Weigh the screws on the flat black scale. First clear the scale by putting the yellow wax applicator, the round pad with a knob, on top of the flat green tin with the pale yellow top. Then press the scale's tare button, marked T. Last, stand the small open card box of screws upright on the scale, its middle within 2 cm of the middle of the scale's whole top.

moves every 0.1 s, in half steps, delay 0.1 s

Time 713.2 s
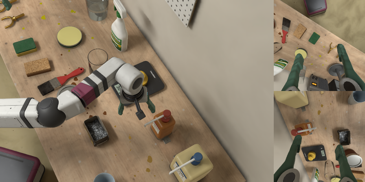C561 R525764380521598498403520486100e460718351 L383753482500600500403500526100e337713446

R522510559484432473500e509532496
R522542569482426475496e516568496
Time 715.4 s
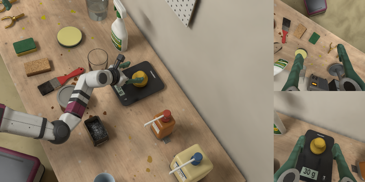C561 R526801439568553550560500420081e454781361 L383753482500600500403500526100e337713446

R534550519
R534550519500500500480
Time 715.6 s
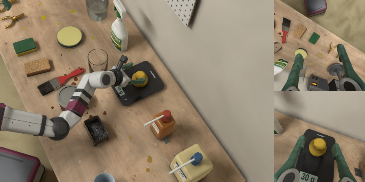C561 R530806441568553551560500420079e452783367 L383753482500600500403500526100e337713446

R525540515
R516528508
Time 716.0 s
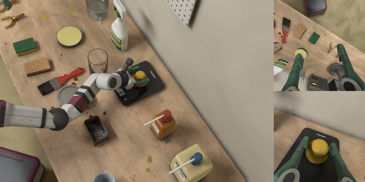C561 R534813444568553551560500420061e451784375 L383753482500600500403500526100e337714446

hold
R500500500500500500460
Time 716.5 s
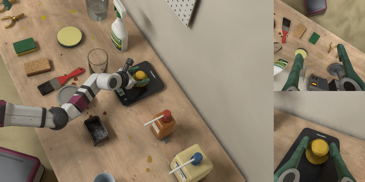C561 R534813444568553551560500420059e451784375 L383753482500600500403500526100e337714446

R498500500500500500460
R498500500500500500460
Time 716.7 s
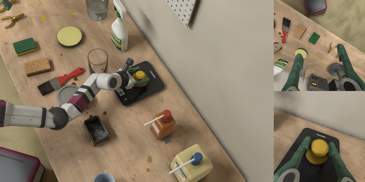C561 R534813444568553551560500420043e451784375 L383753482500600500403500526100e337714446

R500500500500500500460
R500500500500500500490
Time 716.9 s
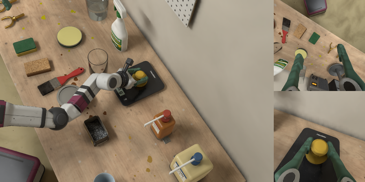C561 R534813444568553551560500420037e451784375 L383753482500600500403500526100e337714446

R500500500500500500490
R500500500500500500490
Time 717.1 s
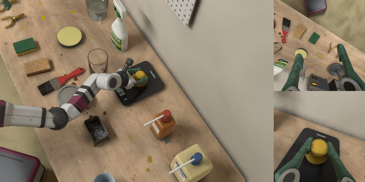C561 R534813444568553551560500420036e451784375 L383753482500600500403500526100e337714446

hold
hold
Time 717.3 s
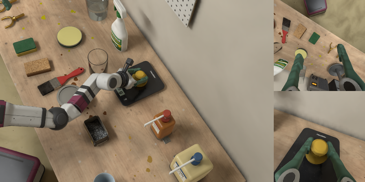C561 R534813444568553551560500420036e451784375 L383753482500600500403500526100e337714446

hold
hold
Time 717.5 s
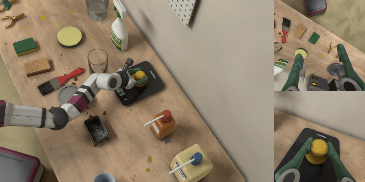C561 R534813444568553551560500420036e451784375 L383753482500600500403500526100e337714446

hold
R498474501
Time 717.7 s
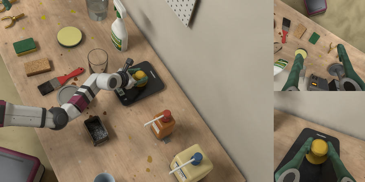C561 R534813444568553551560500420036e451784375 L383753482500600500403500526100e337714446

R493446504500498500500
R485420509
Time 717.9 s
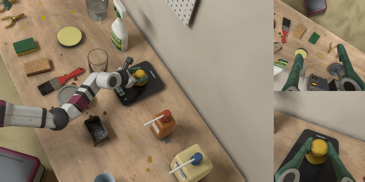C561 R533807444568553551560500420036e452782373 L383753482500600500403500526100e337714446

R475406516500496500500
R461402525500494500500
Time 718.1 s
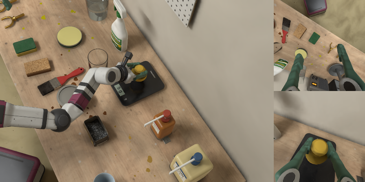C561 R531797446567553552561500421036e455779371 L383753482500600500403500526100e337714446

R450408535500490500500
R437424546500488502500
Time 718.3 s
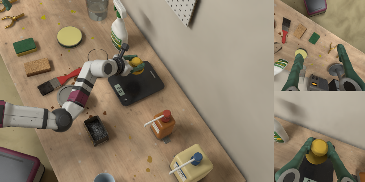C561 R525787449566553554564500423036e457776371 L383753482500600500403500526100e337714446

R425440553500486502500
R415458559500484500500
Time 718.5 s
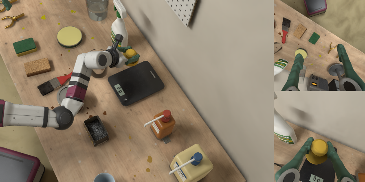C561 R517781455563553557567500426036e457775373 L383753482500600500403500526100e337714446

R410472562500482500500
R408486563500482500500
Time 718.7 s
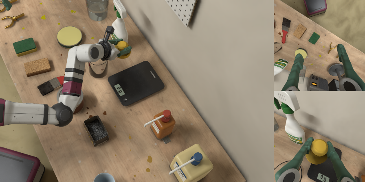C561 R508778461559553561572500430036e455777378 L383753482500600500403500526100e337714446

R405494565500482500500
R405498565500482500500
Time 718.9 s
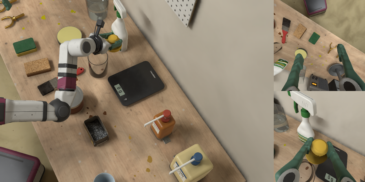C561 R497777468555553564576499435036e450781384 L383753482500600500403500526100e337714446

R407498565500482502500
R407498565500482502500
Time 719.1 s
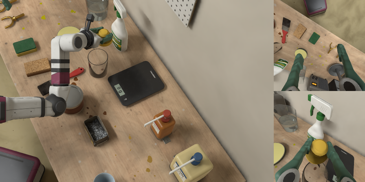C561 R487777476550554568580500441036e445784391 L383753482500600500403500526100e337714446

R408500563502482500500
R406508561502482500500
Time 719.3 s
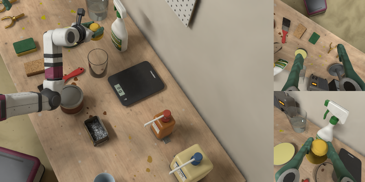C561 R477777483546553571584500446036e438787398 L383753482500600500403500526100e337714446

R408516561500482500500
R413532558500484500500
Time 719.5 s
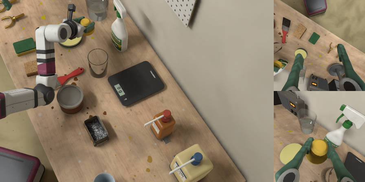C561 R467779489541553574588500452036e430789404 L383753482500600500403500526100e337714446

R421548552500484500500
R433568545500486500500
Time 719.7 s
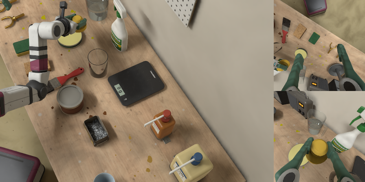C561 R458784496536554576590500457036e422792408 L383753482500600500403500526100e337714446

R446582534500490500500
R464584522502492500500
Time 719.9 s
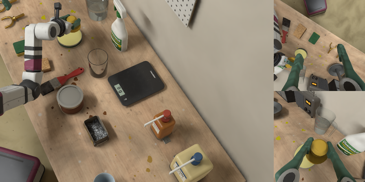C561 R452793500533554577592499461036e416795408 L383753482500600500403500526100e337714446

R478576513
R488556507
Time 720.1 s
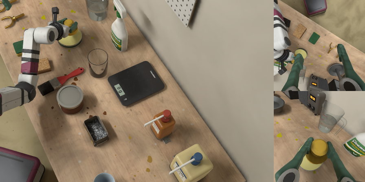C561 R449801502532553578593500463036e412797406 L383753482500600500403500526100e337714446

R495538503500498500500
R498518500
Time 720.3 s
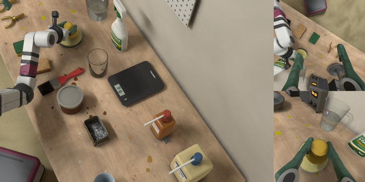C561 R449806502531553579593500463036e411798406 L383753482500600500403500526100e337714446

hold
hold
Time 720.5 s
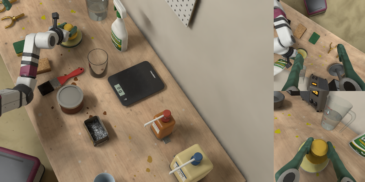C561 R448806502531553579593500463036e411798405 L383753482500600500403500526100e337714446

R500500500
R500500500
R500500500
R500510500
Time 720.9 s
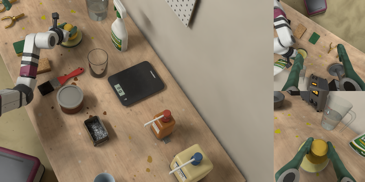C561 R449807502531553579593500463036e411798405 L383753482500600500403500526100e337714446

R500520500
R499518498
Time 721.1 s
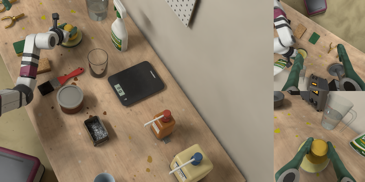C561 R449809502531553579593500463036e410799405 L383753482500600500403500526100e337714446

R499514498
R500506500
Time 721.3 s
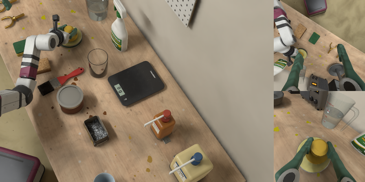C561 R448810502531553579593500463036e410799404 L383753482500600500403500526100e337714446

hold
hold
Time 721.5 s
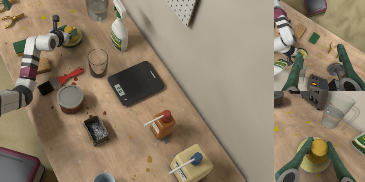C561 R448810502531553579593500463036e410799404 L383753482500600500403500526100e337714446

R500502500500500500530
hold
hold
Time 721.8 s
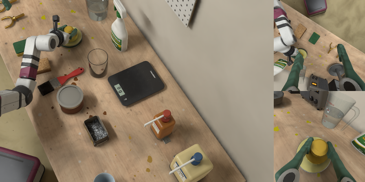C561 R448810502531553579593500463036e410799404 L383753482500600500403500526100e337714446

hold
hold
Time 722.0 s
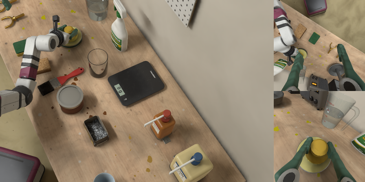C561 R448811502531553579593500463049e410799404 L383753482500600500403500526100e337714446

hold
hold
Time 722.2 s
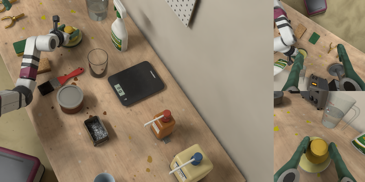C561 R449811502531553579593500463066e410799404 L383753482500600500403500526100e337714446

hold
R500498500
hold
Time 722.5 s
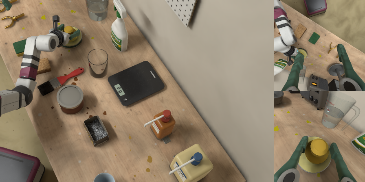C561 R448811502531553579593500463066e410799404 L383753482500600500403500526100e337714446

hold
R501476496500502500500
R502448492500504500496
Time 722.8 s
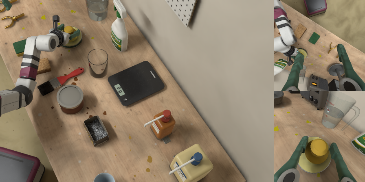C561 R449810502531553579593500463066e410799404 L383753482500600500403500526100e337714446

R505426481500504500500
R510416468500506500486
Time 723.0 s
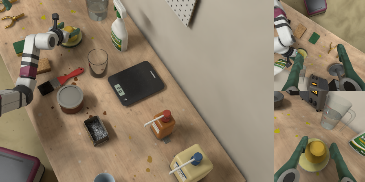C561 R449803501532553578592500462066e412798405 L383753482500600500403500526100e337714446

R520422447498508500500
R530436429498510501472
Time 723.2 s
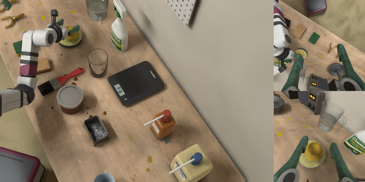C561 R450794496534553578591500460065e415797405 L383753482500600500403500526100e337714446

R538458415498512501500
R544478408498512501470
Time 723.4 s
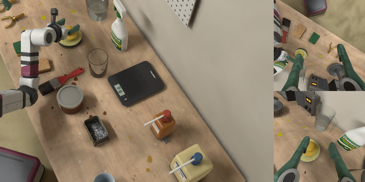C561 R454788488537554576590500456050e420798401 L383753482500600500403500526100e337714446

R547492405498512501500
R548500403498512501476
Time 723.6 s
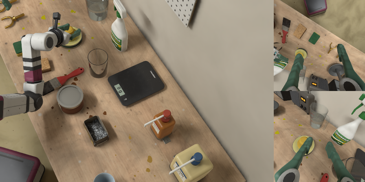C561 R458786478540554574588500452032e426799393 L383753482500600500403500526100e337714446

R553502406498512501500
R558502410498512501489
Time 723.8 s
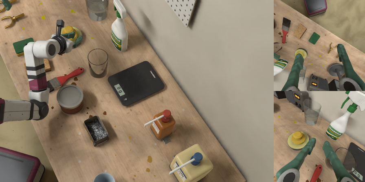C561 R464786467543555572586500448014e434798382 L383753482500600500403500526100e337714446

R563502413498514501500
R569500416498516501492
